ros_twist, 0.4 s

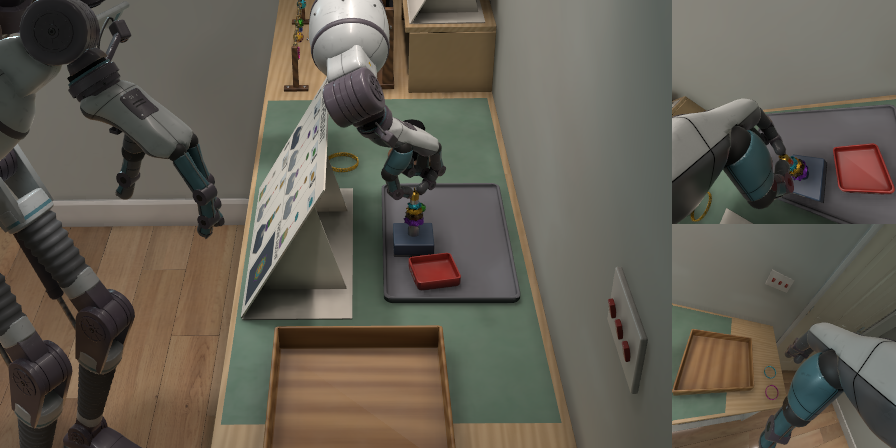R 728 -329 420, 0 0 -100, 100 0 0, 119, tips 21 -14 152, 30 130 154, 6 130 155. L 777 269 115, 2 -2 -100, -40 -91 2, 1, tips 23 -42 133, 27 -72 135, 9 -56 79. Base. Camera 1518 -1173 1150, -44 70 -56, 85 52 -2

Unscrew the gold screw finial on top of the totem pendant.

right_twist: {linear: {x: 0.000, y: 0.000, z: 0.000}, angular: {x: 0.00, y: 0.00, z: 0.00}}
right_gripper: {position: 0.119}
right_thumb: {thumb_x: 0.000, thumb_y: 0.000, thumb_z: 0.000}
right_index: {index_x: 0.000, index_y: 0.000, index_z: 0.000}
right_middle: {middle_x: 0.000, middle_y: 0.000, middle_z: 0.000}
left_twist: {linear: {x: -0.006, y: -0.010, z: 0.000}, angular: {x: 0.00, y: 0.01, z: 1.85}}
left_gripper: {position: 0.000}
left_thumb: {thumb_x: 0.000, thumb_y: 0.000, thumb_z: 0.000}
left_index: {index_x: 0.000, index_y: 0.000, index_z: 0.000}
left_middle: {middle_x: 0.000, middle_y: 0.000, middle_z: 0.000}
cmd_vel: {linear: {x: 0.000, y: 0.000}, angular: {z: 0.000}}
